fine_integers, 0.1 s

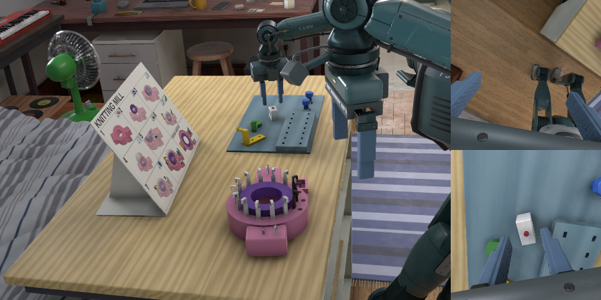R 352 -619 68, 0 0 -100, -100 -3 0, 38. L 387 331 388, 0 0 -100, 0 -100 0, 110. Base. Camera 608 1077 800, -5 -89 -46, -99 11 -10
35170,-61895,6814,-22531,21868,-26,3806,38721,33106,38763,31412,1,4,11000,0,0,0

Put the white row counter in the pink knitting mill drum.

35110,-61813,6414,-22525,21874,-45,3806,38716,33108,38763,31413,0,4,11000,-10,-4,0
